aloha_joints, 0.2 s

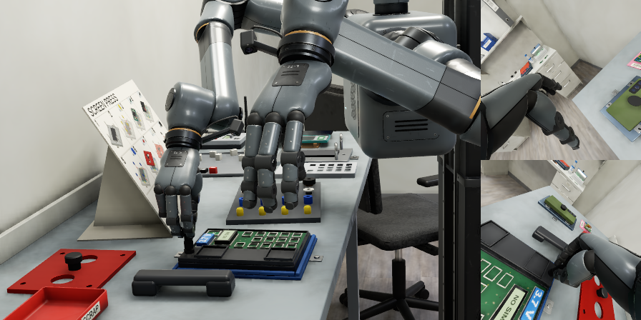R joints 109 25 -106 106 77 -24 39, 437 207 72, 0 -2 -100, 24 97 -2, 4, tips 17 36 123, 24 58 125, 6 55 124, -14 42 56. L joints -42 61 64 134 53 -105 61, 283 598 248, -2 2 -100, -39 -92 -1, 96, tips 17 13 122, 29 -106 123, 6 -107 125, -18 -107 121. Torso joints 637. Base. Camera 297 1381 460, 4 -97 -23, -100 -2 -6
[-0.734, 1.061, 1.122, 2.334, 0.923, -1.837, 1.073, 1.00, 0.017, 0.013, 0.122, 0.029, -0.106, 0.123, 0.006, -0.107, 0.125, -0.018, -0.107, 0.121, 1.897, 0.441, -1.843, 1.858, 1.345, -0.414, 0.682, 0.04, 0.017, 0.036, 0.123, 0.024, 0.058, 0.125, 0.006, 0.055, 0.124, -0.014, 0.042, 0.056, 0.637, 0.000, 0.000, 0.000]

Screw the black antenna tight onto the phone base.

[-0.734, 1.060, 1.123, 2.336, 0.923, -1.838, 1.073, 1.00, 0.017, 0.013, 0.122, 0.029, -0.106, 0.123, 0.006, -0.107, 0.125, -0.018, -0.107, 0.121, 1.846, 0.449, -1.821, 1.905, 1.033, -0.569, 1.125, 0.00, 0.019, 0.053, 0.117, 0.023, 0.048, 0.122, 0.006, 0.047, 0.121, -0.013, 0.042, 0.056, 0.637, 0.000, 0.000, 0.000]
